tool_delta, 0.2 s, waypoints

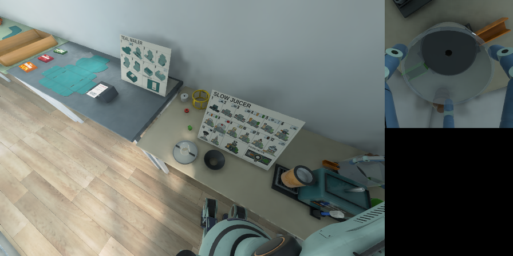R 800 581 151, 0 100 -1, -8 1 100, 125, tips 0 -72 148, 60 34 147, -61 34 147. Base. Camera 1462, 0 85 53, 100 0 0

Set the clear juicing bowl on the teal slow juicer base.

R513495459500500500485t500523502i468482500m532483501
